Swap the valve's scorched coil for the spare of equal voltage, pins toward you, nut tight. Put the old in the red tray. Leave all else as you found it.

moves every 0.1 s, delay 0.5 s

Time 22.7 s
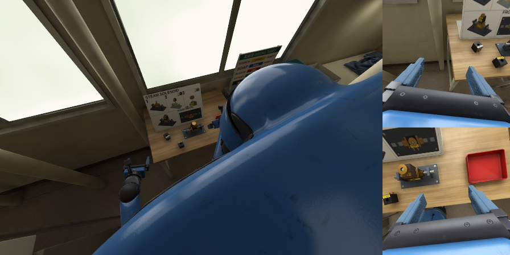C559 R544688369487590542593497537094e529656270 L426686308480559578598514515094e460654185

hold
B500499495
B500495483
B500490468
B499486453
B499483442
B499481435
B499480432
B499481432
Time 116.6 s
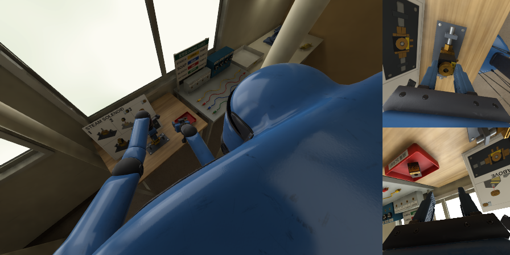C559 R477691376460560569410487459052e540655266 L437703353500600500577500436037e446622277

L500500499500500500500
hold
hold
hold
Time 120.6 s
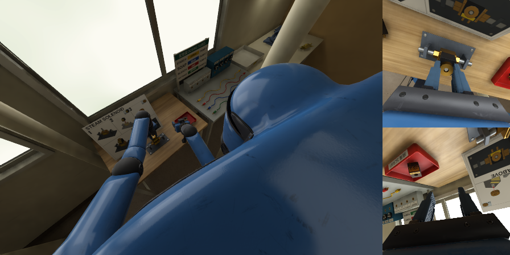C559 R477691377460560569410487459052e540655266 L436703353500600500571500571029e446621277

L501500500500500500527
hold
hold
hold
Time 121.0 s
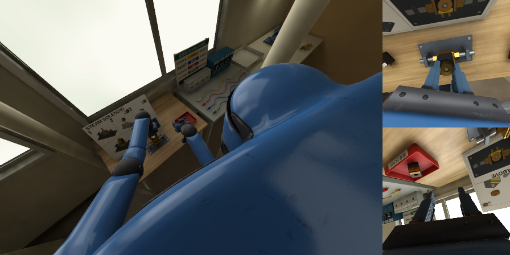C559 R477691377460560569410487459052e540655266 L436703353500600500592500538029e446622277

hold
hold
L499499499
L499495499
L499490500
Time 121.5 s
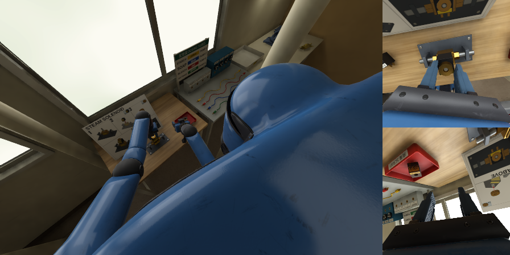C559 R477691377460560569410487459052e540655266 L437703353500600500592500538044e446623277

L497486500502499500500
L493484499505498501500
L486485496510497503500
L478487494515496504500
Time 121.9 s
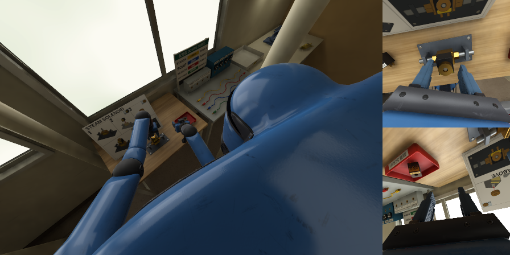C559 R477691376460560569410487459052e540655266 L437703353500600500592500538056e446623276

L470489493520495505500
L464489492523494506500
L463490492524493507500
L463491492525493507500
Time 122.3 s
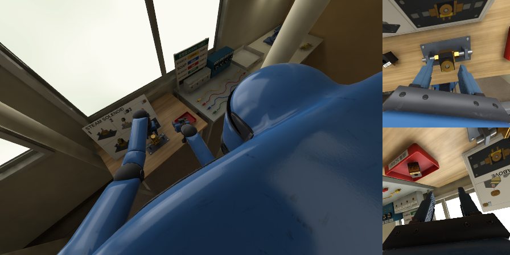C559 R477691376460560569410487459052e540655266 L435698353499600504592499540056e446628272

L463491492526493507500
L464491491525493507500
L466492491524494507500
L469494492521495506500
